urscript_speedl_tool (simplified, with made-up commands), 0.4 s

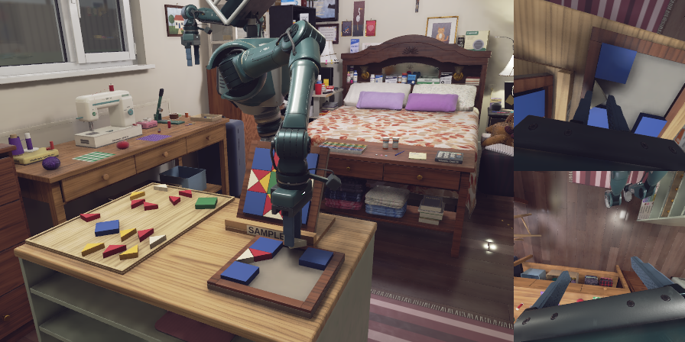R -284 81 1845, 0 100 0, -13 0 -99, 110. L 66 408 785, 0 100 1, -46 1 -89, 27. Base. Camera 461, -1 31 95, 100 3 0

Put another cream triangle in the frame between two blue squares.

right: speedl(in_tool([0.000, 0.000, 0.000, 0.00, 0.00, 0.00]), a=5)
right: rq_move(0)
left: speedl(in_tool([0.001, -0.003, 0.036, 0.00, 0.00, 0.00]), a=5)
left: rq_move(207)
set_base([0.000, 0.000, 0.000])
